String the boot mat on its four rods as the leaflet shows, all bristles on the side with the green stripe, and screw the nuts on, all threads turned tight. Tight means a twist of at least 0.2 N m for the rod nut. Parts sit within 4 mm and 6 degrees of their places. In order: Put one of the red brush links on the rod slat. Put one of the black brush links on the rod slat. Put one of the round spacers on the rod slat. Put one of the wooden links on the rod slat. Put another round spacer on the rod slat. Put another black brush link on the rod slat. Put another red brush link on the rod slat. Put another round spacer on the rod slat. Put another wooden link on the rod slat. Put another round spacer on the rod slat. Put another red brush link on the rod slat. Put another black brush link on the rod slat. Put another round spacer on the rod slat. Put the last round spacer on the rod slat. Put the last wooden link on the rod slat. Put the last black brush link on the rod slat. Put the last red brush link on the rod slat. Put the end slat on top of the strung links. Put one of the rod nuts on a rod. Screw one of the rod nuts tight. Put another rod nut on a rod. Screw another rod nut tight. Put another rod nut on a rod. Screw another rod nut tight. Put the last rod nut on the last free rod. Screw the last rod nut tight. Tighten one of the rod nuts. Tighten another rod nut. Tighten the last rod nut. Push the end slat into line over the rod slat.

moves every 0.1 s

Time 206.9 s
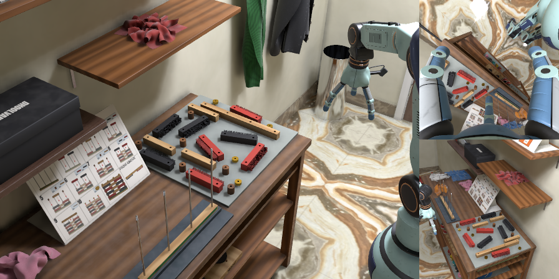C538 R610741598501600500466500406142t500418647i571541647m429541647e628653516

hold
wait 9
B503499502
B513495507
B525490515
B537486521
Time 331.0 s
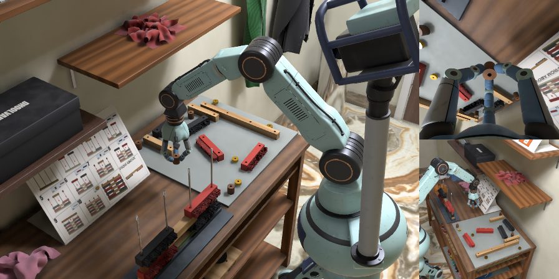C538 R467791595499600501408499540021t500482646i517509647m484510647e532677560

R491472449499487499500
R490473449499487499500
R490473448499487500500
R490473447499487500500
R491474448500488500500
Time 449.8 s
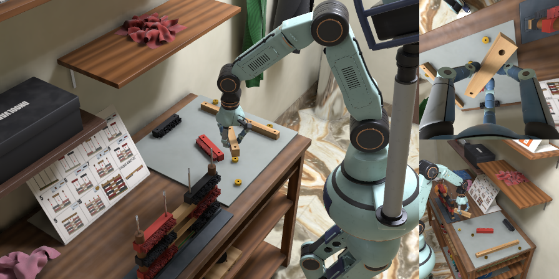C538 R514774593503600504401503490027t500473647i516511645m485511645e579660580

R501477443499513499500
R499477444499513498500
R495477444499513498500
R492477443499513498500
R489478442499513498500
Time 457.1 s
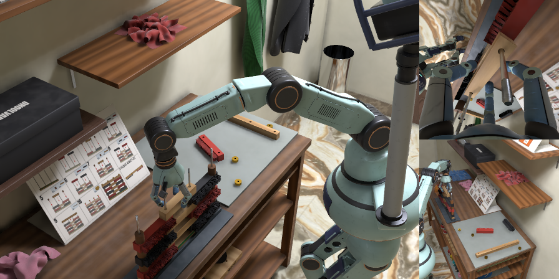C538 R469774524510599505419505558047t500467647i526516647m473516646e544694549

Ri502500500m499500500
hold
hold
R500493500
R500483500
R500467500
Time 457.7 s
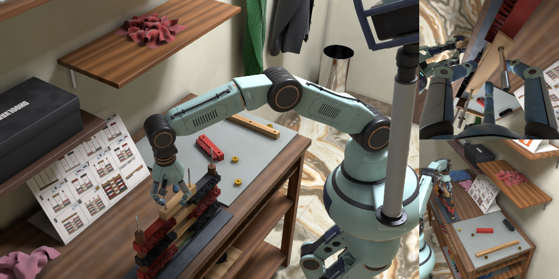C538 R469771524510599505419505558048t500468647i528516647m472516646e544694549

R501454501
R501450505500499500500
R500453511500498500500t500494500i505503500m495503500
R500467526500495500500t500483500i515509500m485509500
R501486540500493501500t500472500i525514500m475514500
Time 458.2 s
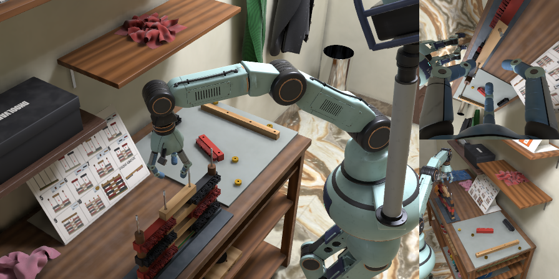C538 R469747530509599505416505555059t500462647i533519647m468519647e547689552

R500504551500491501500t500464500i531518500m468518500
R500517555500489501500t500466499i528516500m472516500
R500526556499488502500t500477499i521512499m479512499
R500529554500489502500t500490499
R500532553500489502500t500497499
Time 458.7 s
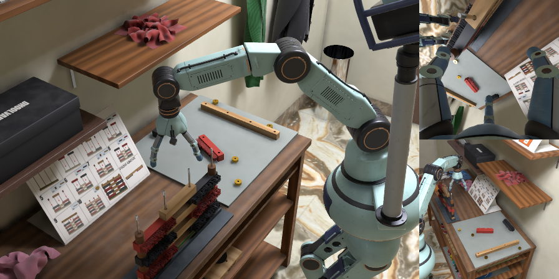C538 R469755556506600505408504538142t500419647i569539647m431540647e551680566

R500534551500488502500t500499500
R501535551500488502500t500499500
R501536550501489502500
R501536550501489502500t500501500
R501535549501489502500
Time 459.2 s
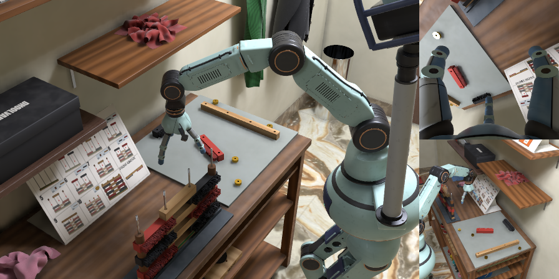C538 R469776587501600506401500515142t500418647i571541647m429541646e550682578

R501536551501489502500
R500534551501489502500
R500533552501488502500
R499531554501488502500
R498527555501489502500
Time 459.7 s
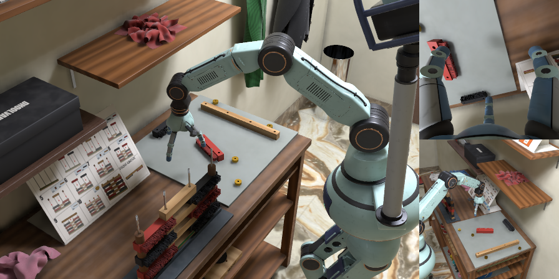C538 R469795616497600506400497493142t500418647i571541647m429541646e545691592

R497523556501489502500
R496519558502489502500
R495516559502489502500
R493512560501488502500
R492508560502488502500
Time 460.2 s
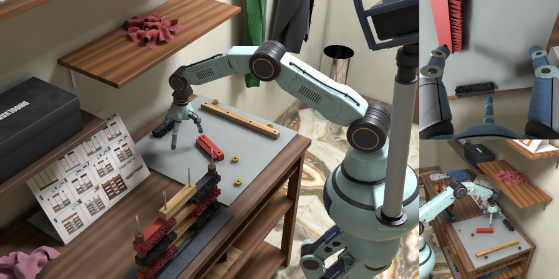C538 R467805649493600506404495471142t500418647i571541647m429541646e542706609

R491505557502490502500
R491502549502491502500
R493501536501493502500
R495500521501496502500
R497500510
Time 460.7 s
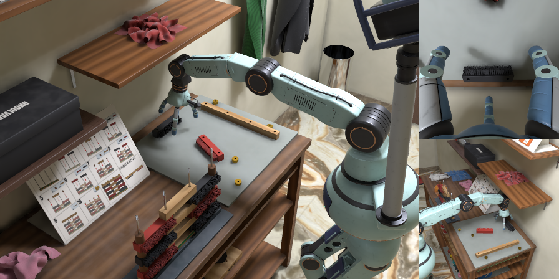C538 R463806672489599506410493457142t500418647i571541647m429541646e541728621

R499500503
hold
hold
hold
hold
hold
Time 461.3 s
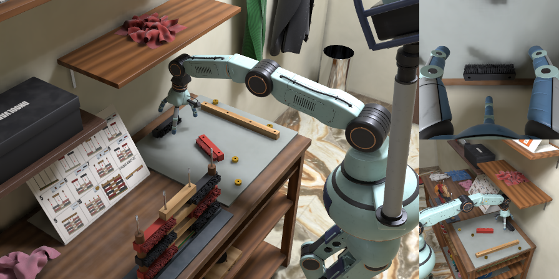C538 R462806673489599507410493457142t500418647i571541647m429541646e541729621

R500504500
R500509500
R500514499
R499517499501500500500
R500517500
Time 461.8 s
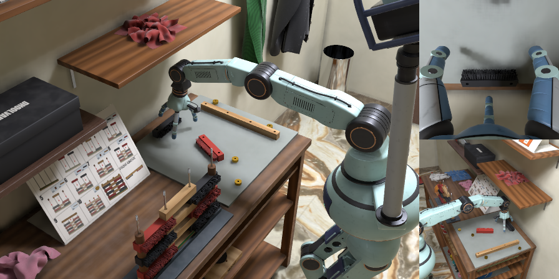C538 R462813672489599507410493457142t500418647i571541647m429541646e541731621

R500515500
R500513500
R500512500
R500510500
R500506500
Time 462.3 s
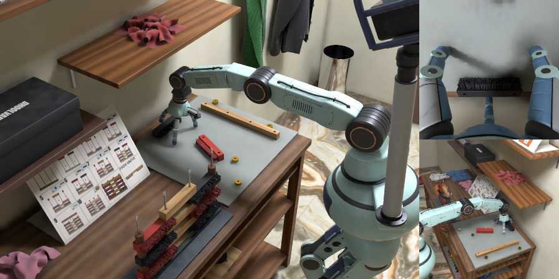C538 R462819672489599507410493457142t500418647i571541647m429541646e540735621

hold
R500501500
hold
hold
R501500499500500499500t500504500i496498500m503498500
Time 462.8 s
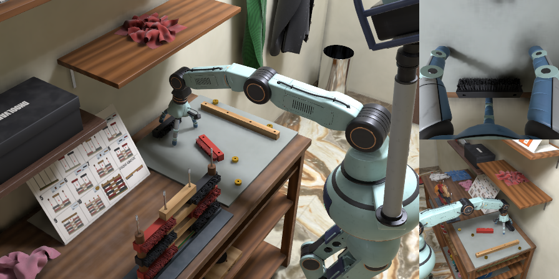C538 R462820672489599508410493457142t500418647i571541647m429541646e540736622

R503500498499500498500t500504501i495497502m505497502
R506500496t500504500i496498500m504498500
R508500495498500498500t500504500i497498500m500501500
R508499495498500497500i498499499m499501499
R508501495498500497500t500508499i497499499
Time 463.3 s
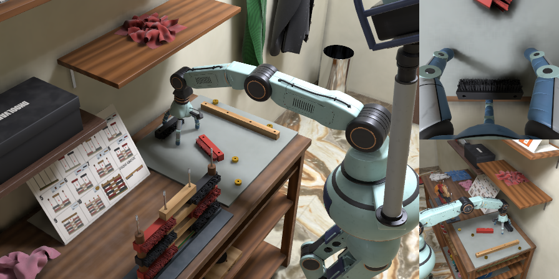C538 R466820670493600505410496457137t500425647i565537647m431540646e540733621

R508500494498500498500t500503500i497498500
R508499494499500498500t500507500i492495500
R508500494499500497500t500498501i497498501m505497502
R507500495498500497500t500502501i494497501m510494503
R508500495498500497500t500503501i494497501m513492503
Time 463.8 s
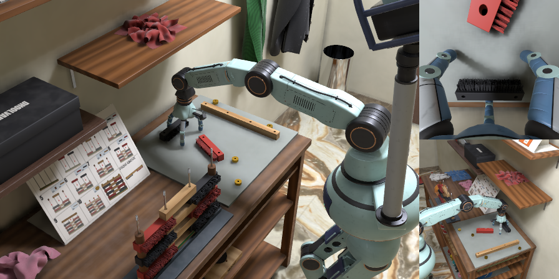C538 R470820667497600502410498457127t500429647i559534647m434538647e541728620

R508500495498500498500t500504501i495498501m508495502
R506500496499500498500t500505500i494497501m507496501
R503500498t500503500i498498500m503498500
R502500498499500499500t500504500i496497500m505497500
R502500498t500504500i495497500m505497500
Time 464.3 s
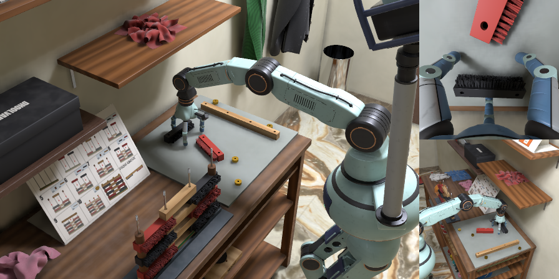C538 R473820665500600500410500457108t500436648i551529648m445532649e541726620

Rt500506500i494497500m506496500
Rt500506499i494497499m506496499
Rt500503499i498499499m503498499
Rt500505499i495497499m505497499
Rt500507499i494496499m506497499
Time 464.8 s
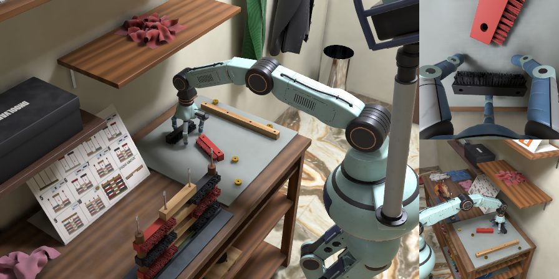C538 R473820665500600500410500457094t500443647i545526647m451528648e541726620

Rt500508500i493496499m507496499
Rt500508500i493496499m508496499
Rt500508499i494496499m509495498
Rt500497500i506503500m498501500
Rt500495500
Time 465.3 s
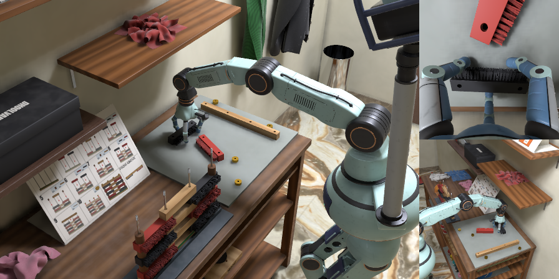C538 R473820665500600500410500457077t500452647i539522646m459524647e541726620

Rm494503500
hold
Rt500501500i499500500m501500500
Rt500505500i493497500m506497500
Rt500503500i498499500m503499500
Rt500504500i495497500m505497500
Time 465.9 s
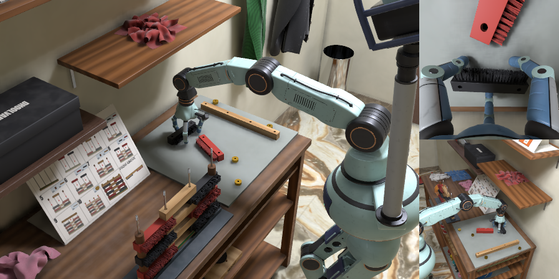C538 R473820665500600500410500457081t500451647i541524647m458524647e541726620

Rt500501500i500499500m501500500
Rt500504500i495497500m505497500
Rt500508499i490495499m510494499
Rt500508499i489494498m510494498
Rt500499500i503502500m498501500
Rm494503501
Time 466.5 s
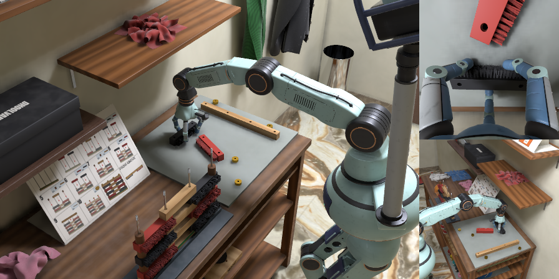C538 R473820665500600500410500457061t500459646i532518646m467520646e541726620

Rt500494501m492504501
Rt500498500m497502500
hold
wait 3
R500500499500501500500
R499500498500503500500
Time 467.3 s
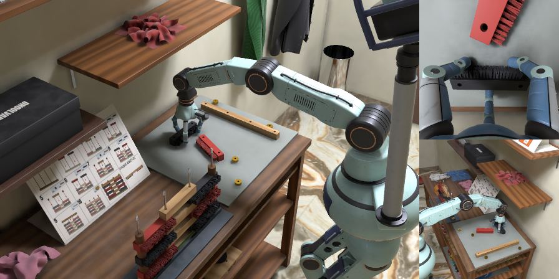C538 R473820665500600500409500457075t500455646i539523646m461523647e541726620

hold
hold
hold
Rt500512500i490494500m510494500
hold
Rt500501500i499499500m501499500
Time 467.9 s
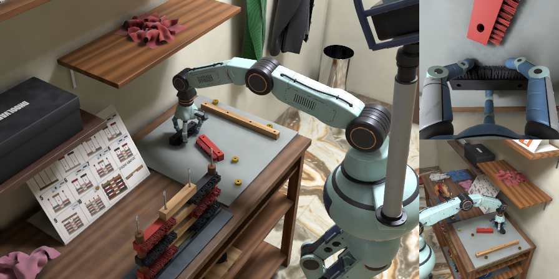C538 R473820664500600500409500459060t500463647i533519647m466520647e541726620

Rt500503499i495497499m505497499
Rt500506498i492496497m509494497
Rt500509498i489494497m511493497
hold
Rt500506499i493498499m511494497
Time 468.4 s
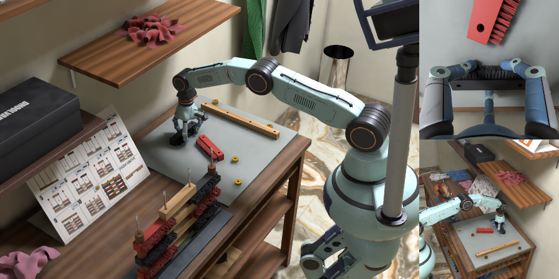C538 R473820664500600500409500459053t500466646i529515645m468519646e541726620

R500500500i494500499
Rm510494497
Rm510493498
Ri493501499
hold
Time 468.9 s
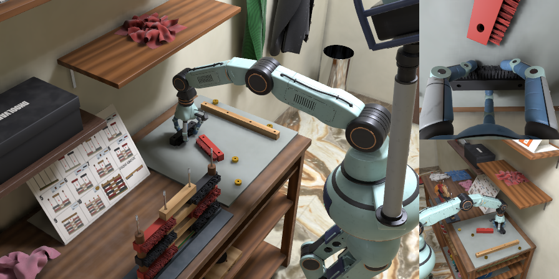C538 R473820664500600500409500459053t500467646i529515645m467519647e541726620

hold
R500494500
R500486499
R502477492i494497498m511494497
R505472483
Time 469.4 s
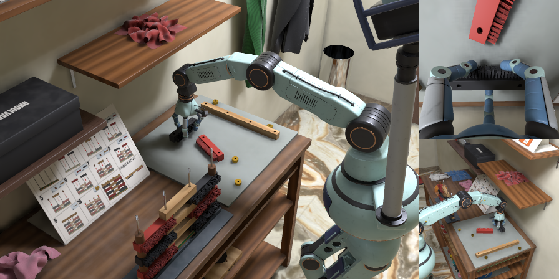C538 R473812662500600500409500459053t500467646i528515645m467519647e542720619

R509474469
R511479457
R512480450
R511480446i494500499
R509479447
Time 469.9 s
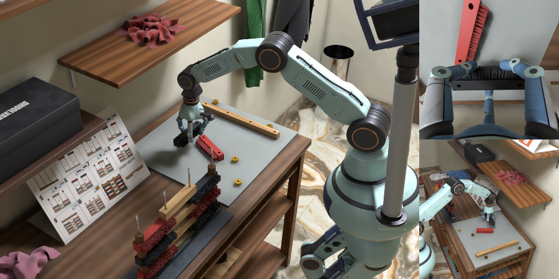C538 R479801637500600500409500459052t500467646i528514645m467519647e546696605

R507476447
R505473449
R504470449
R502468450
R500466453499500499500
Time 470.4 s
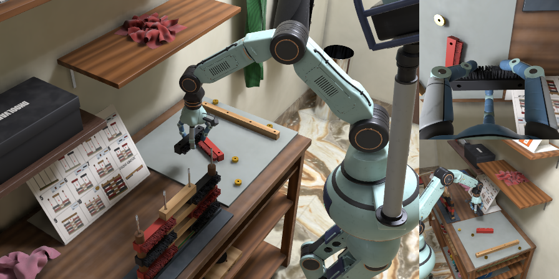C538 R482785609500600501409500459052t500467646i528514645m467519647e554679589

R499465454i493501499m510493497
R500465453
R500464453
R500465454
R500466453
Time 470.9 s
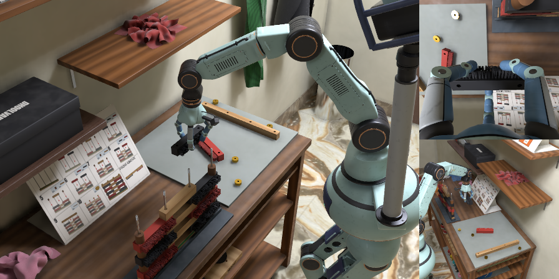C538 R482765583500600501409501459052t500467646i528515645m467519647e562671578

R501466452
R502467452
R503468451
R503469450
R504470450499500499500
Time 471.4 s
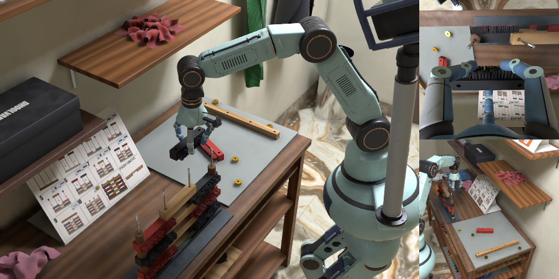C538 R483747555500600501409501459052t500467646i528515645m467519647e567666568

R504473454
R503476461
R502483472
R501490483
R500495493
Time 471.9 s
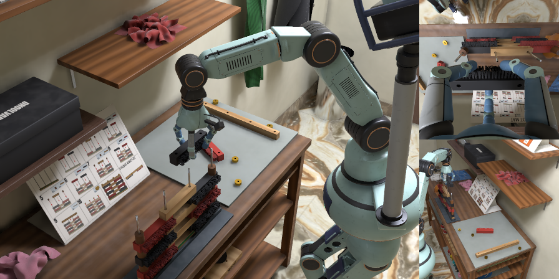C538 R485738539501600500409501460052t500467646i528515646m467519647e568667562

R500498498
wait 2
B500501500
B502504500
B505508500
B509514500
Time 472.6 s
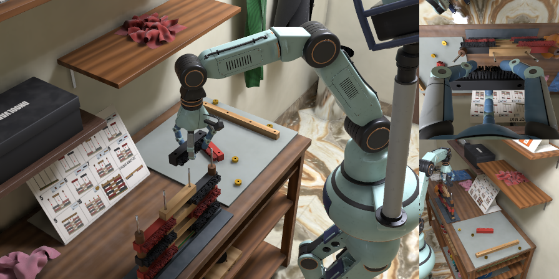C538 R484737538501600500409501459052t500467646i528515646m467519647e567667561

B512521499
B515526499
B517529500
B519532500
B520534499
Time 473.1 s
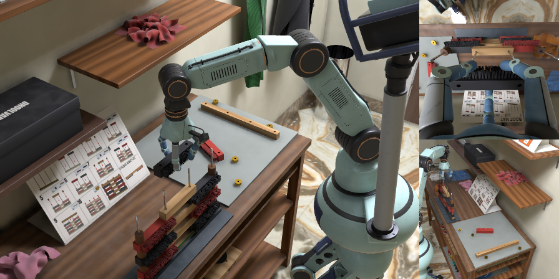C538 R473737525501600500409501460052t500467646i528515646m467519647e556667547

B520534499
B519534500
B518532500
B517530499
B515526499
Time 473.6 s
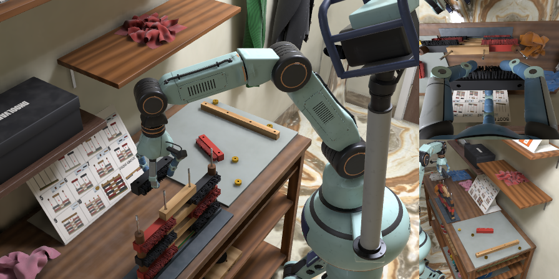C538 R460738508501600500408501460052t500467646i528515646m467519647e543667531

B513521500
B510515500
B506510500
hold
hold
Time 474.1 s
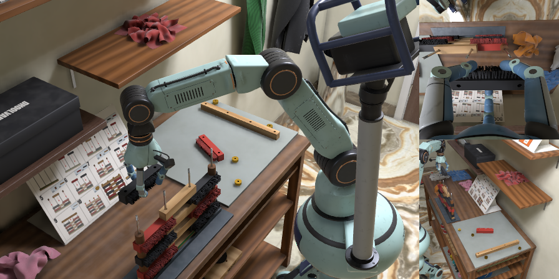C538 R454738501501600500408501460052t500467646i528515646m467519647e538667524

hold
hold
hold
hold
hold
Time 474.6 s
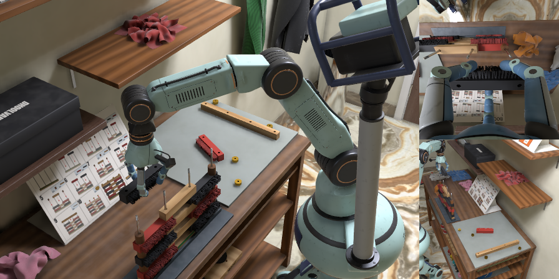C538 R455737501501600500408501460052t500467646i528515646m467519647e538667524

hold
R500502501i493501498
R500505501
R500507501
R499508501i495498499m511494497
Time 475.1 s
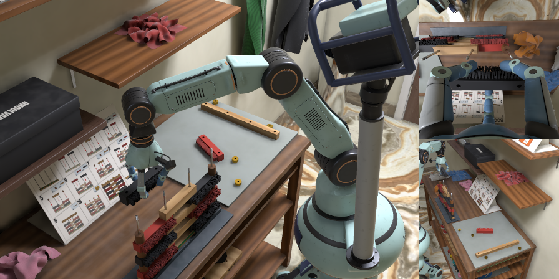C538 R455740502501600500408501460052t500467646i527515645m466518647e538667524

R499507501
R500506501500501500500
hold
hold
R500500500
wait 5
